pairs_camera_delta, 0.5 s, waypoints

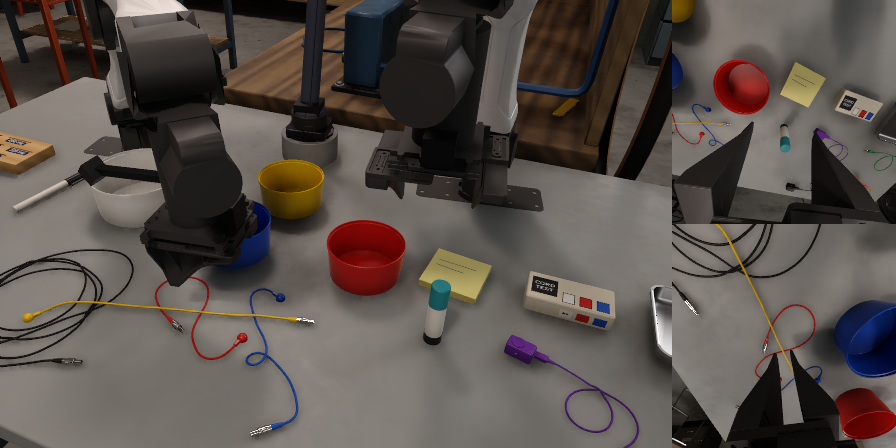R -182 56 606, 3 81 58, 26 -57 78, 17. L 112 -34 581, 2 80 60, 97 14 -21, 75. Camera 456, 2 -81 -58

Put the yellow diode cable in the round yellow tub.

R: position x=-1 y=+7 z=-3 rotation rx=-0.2 ry=-3.6 rz=-2.7
